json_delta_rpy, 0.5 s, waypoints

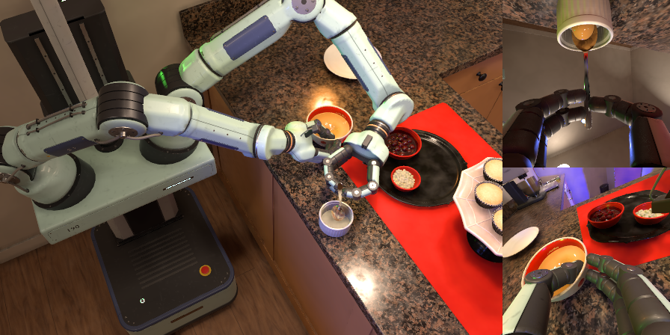R 300 571 974, -4 83 -55, 92 -19 -35, 0, tips 0 -14 176, 15 9 178, -15 9 177. L 498 463 1058, 46 -86 -24, 88 47 0, 2, tips 0 15 159, 15 -9 161, -15 -11 160. Camera 978 26 2047, -54 23 -81, 45 89 -4

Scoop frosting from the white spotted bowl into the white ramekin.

{"right": {"position": {"x": 0.1, "y": 0.0, "z": -0.3}, "rotation": {"roll": 0.0, "pitch": 0.0, "yaw": 0.1}, "thumb": {"thumb_x": 0.0, "thumb_y": 7.3, "thumb_z": -2.8}, "index": {"index_x": 0.0, "index_y": -5.0, "index_z": -1.9}, "middle": {"middle_x": 0.0, "middle_y": -5.1, "middle_z": -1.8}}, "left": {"position": {"x": 9.6, "y": -17.9, "z": -1.1}, "rotation": {"roll": 0.1, "pitch": 0.1, "yaw": 0.1}, "grip": 0.00, "thumb": {"thumb_x": 0.0, "thumb_y": -3.7, "thumb_z": -2.5}, "index": {"index_x": 0.0, "index_y": 1.3, "index_z": -0.4}, "middle": {"middle_x": 0.0, "middle_y": 2.9, "middle_z": -1.5}}}
